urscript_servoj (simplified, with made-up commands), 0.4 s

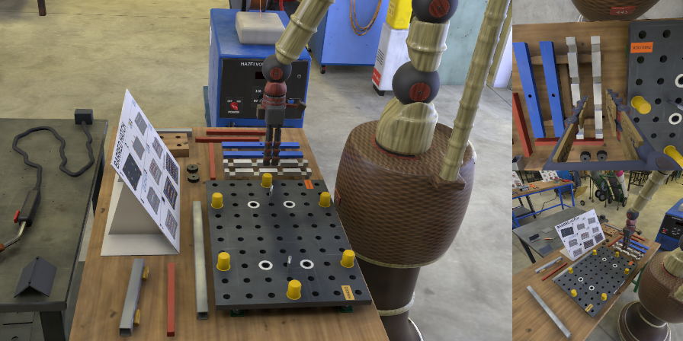R joints 11 0 41 115 0 25 -11, 409 -72 87, -1 0 -100, 0 100 0, 35. Torso joints 287. Base. Camera 694 1383 933, -14 -84 -52, -99 12 7
servoj([0.1910, 0.0001, 0.7094, 2.0065, 0.0040, 0.4357, -0.1965])
rq_move(187)
set_torso([0.287])
set_base([0.000, 0.000, 0.0000])

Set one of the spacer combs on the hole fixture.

servoj([0.1895, 0.0166, 0.7223, 1.9981, 0.0003, 0.4140, -0.1906])
rq_move(188)
set_base([0.000, 0.000, -0.0001])
